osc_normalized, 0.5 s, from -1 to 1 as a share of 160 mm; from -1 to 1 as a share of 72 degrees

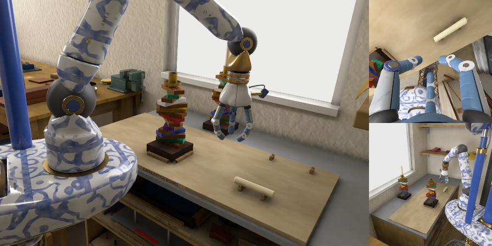R 460 -128 182, 0 0 -100, -63 -78 0, 40, tips 0 -28 147, 24 14 147, -24 14 147. Base. Camera -49 -721 499, 48 80 -36, 87 -49 5

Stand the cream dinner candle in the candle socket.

[0.160, -0.420, -0.491, 0.003, 0.003, -0.325, 0.44, 0.000, 0.000, 0.000, 0.000, 0.000, 0.000, 0.000, 0.000, 0.000, 0.000, 0.000, 0.000]
